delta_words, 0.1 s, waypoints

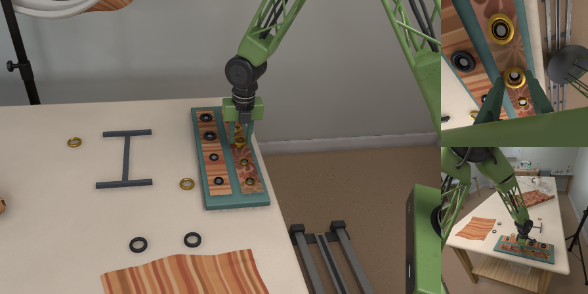R 87 740 961, 0 100 0, 99 0 14, 40. Base. Camera 784, 2 62 78, 100 -4 0

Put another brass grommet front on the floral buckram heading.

R down 4 tipaway 0 close 8 B500500500
